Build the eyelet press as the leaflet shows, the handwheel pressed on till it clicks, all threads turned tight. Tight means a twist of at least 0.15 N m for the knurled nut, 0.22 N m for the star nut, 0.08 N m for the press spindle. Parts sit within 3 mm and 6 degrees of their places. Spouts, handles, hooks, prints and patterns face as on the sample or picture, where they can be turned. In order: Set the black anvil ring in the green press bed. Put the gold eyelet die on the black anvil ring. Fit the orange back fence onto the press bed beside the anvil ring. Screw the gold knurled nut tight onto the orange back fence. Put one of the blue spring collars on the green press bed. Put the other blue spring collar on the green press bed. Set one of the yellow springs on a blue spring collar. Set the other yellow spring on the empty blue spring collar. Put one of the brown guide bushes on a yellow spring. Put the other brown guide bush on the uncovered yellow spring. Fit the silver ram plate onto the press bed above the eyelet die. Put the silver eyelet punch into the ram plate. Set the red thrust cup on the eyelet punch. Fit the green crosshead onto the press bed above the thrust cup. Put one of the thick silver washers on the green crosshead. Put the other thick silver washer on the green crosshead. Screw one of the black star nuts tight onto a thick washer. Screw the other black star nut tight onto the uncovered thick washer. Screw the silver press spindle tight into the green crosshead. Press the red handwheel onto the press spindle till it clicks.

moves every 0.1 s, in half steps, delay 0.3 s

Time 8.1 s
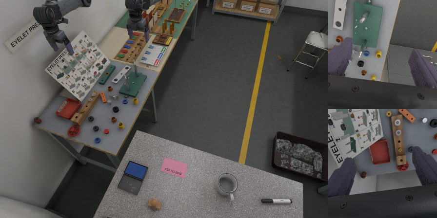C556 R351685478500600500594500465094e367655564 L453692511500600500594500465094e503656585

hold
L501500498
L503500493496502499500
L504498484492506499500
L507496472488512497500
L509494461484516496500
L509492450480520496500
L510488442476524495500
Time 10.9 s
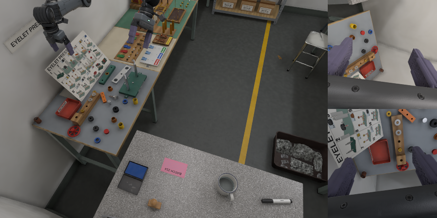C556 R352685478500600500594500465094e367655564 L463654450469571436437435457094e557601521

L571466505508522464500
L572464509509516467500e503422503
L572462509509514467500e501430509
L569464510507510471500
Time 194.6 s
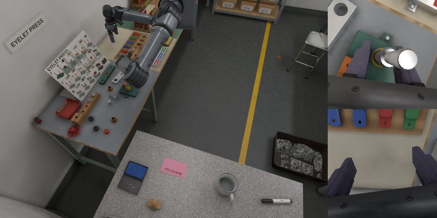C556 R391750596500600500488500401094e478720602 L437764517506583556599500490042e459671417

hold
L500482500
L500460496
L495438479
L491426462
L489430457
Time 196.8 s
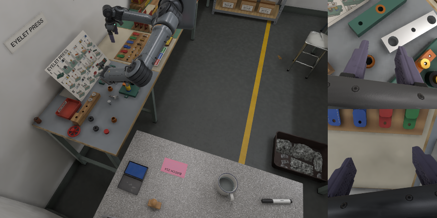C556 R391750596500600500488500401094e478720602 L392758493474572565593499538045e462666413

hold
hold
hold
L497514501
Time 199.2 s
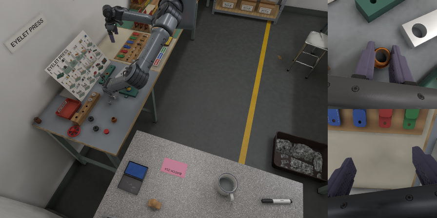C556 R391750596500600500488500401094e478720602 L389776491471571564591500541026e459675418

L547410491
L549408491
L549408491
L549408491
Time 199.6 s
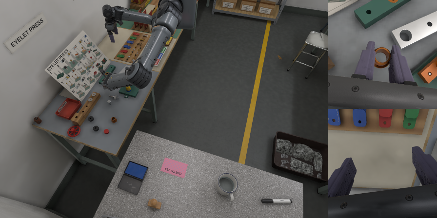C556 R391750596500600500488500401094e478720602 L394761490471571564591500542026e467663410

L551408490
L551410490
L546416492
L542426493
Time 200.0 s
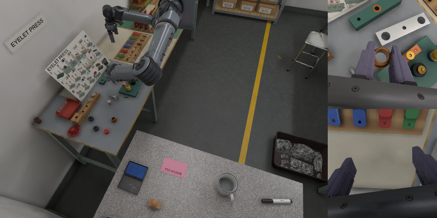C556 R391750596500600500488500401094e478720602 L405740488471571564591500542026e479649404

L540448492
L542478493
L539514494
L533544494
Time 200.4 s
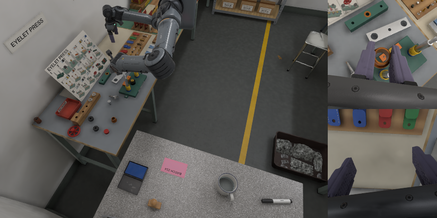C556 R391750596500600500488500401094e478720602 L416723486471571564591500542026e492637402

L519562497
L507568498
L500556500
L500538500
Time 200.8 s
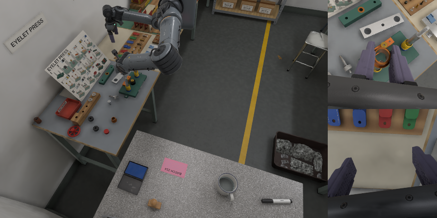C556 R391750596500600500488500401094e478720602 L424728484471571564591500541026e493636402

L500518500
hold
hold
hold
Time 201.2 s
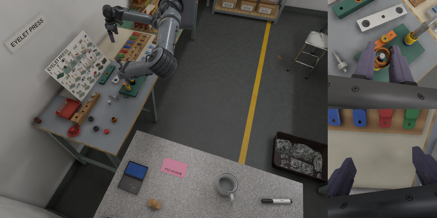C556 R391750596500600500488500401094e478720602 L424739484471571564591500541026e489641402

L500502500
L500506500
L500510500
L499510502
L499510502
L498508499
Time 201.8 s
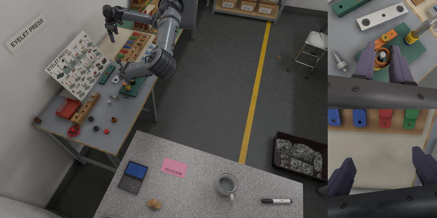C556 R391750596500600500488500401094e478720602 L424740484471571564591500541026e488641402

L498508499
L500508500
L500508500
hold
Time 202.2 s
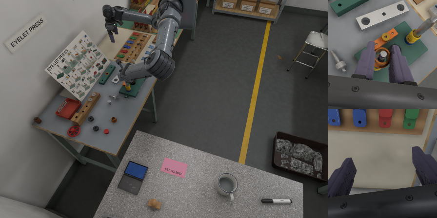C556 R391750596500600500488500401094e478720602 L424742485471571564591500541026e487643402

hold
L500514500
L500528500
L499542502
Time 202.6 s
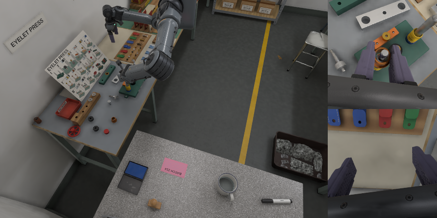C556 R391750596500600500488500401094e478720602 L424743485471571564591500541026e487643402

L500550500
L500548500
L500538500
L500524500
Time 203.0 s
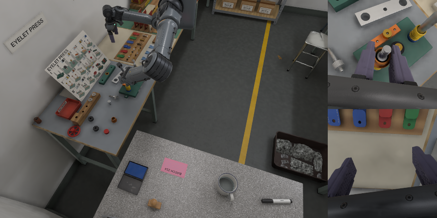C556 R391750596500600500488500401094e478720602 L424750485471571564591500541026e483648403

L500516500
hold
hold
hold
